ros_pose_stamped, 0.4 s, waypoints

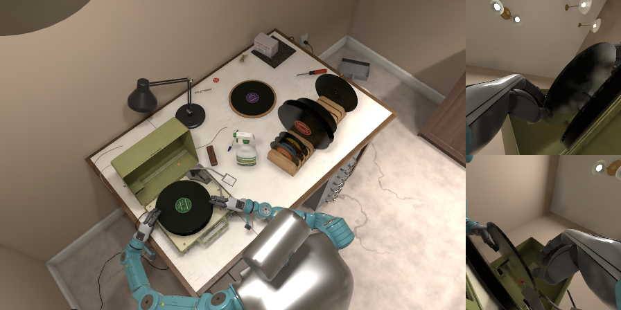R 522 55 168, 75 60 -28, 6 36 93, 15, tips 15 30 124, 22 61 125, 5 60 125. L 614 289 151, 54 -82 -19, 1 23 -97, 1, tips 15 -38 125, 22 -55 125, 4 -53 126. Base. Camera -55 234 1609, 44 -22 -87, -52 -85 -5
right_pose: {position: {x: 0.5216, y: 0.0549, z: 0.1681}, orientation: {x: 0.256, y: 0.757, z: 0.504, w: 0.327}}
right_gripper: {position: 0.0155}
right_thumb: {thumb_x: 0.0147, thumb_y: 0.0300, thumb_z: 0.1239}
right_index: {index_x: 0.0217, index_y: 0.0608, index_z: 0.1255}
right_middle: {middle_x: 0.0047, middle_y: 0.0601, middle_z: 0.1249}
left_pose: {position: {x: 0.6136, y: 0.2893, z: 0.1509}, orientation: {x: -0.171, y: 0.751, z: -0.596, w: 0.226}}
left_gripper: {position: 0.0006}
left_thumb: {thumb_x: 0.0148, thumb_y: -0.0385, thumb_z: 0.1251}
left_index: {index_x: 0.0217, index_y: -0.0549, index_z: 0.1251}
left_middle: {middle_x: 0.0042, middle_y: -0.0532, middle_z: 0.1256}
base: {forward: 0.0000, left: 0.0000, turn_left: 0.000}

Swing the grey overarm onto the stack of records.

right_pose: {position: {x: 0.5293, y: 0.0415, z: 0.2037}, orientation: {x: 0.141, y: 0.862, z: 0.399, w: 0.278}}
right_gripper: {position: 0.0144}
right_thumb: {thumb_x: 0.0147, thumb_y: 0.0313, thumb_z: 0.1240}
right_index: {index_x: 0.0209, index_y: 0.0611, index_z: 0.1254}
right_middle: {middle_x: 0.0037, middle_y: 0.0611, middle_z: 0.1249}
left_pose: {position: {x: 0.6140, y: 0.2900, z: 0.1501}, orientation: {x: -0.171, y: 0.752, z: -0.595, w: 0.226}}
left_gripper: {position: 0.0000}
left_thumb: {thumb_x: 0.0119, thumb_y: -0.0598, thumb_z: 0.1163}
left_index: {index_x: 0.0209, index_y: -0.0469, index_z: 0.1220}
left_middle: {middle_x: 0.0048, middle_y: -0.0459, middle_z: 0.1220}
base: {forward: 0.0001, left: -0.0001, turn_left: 0.000}
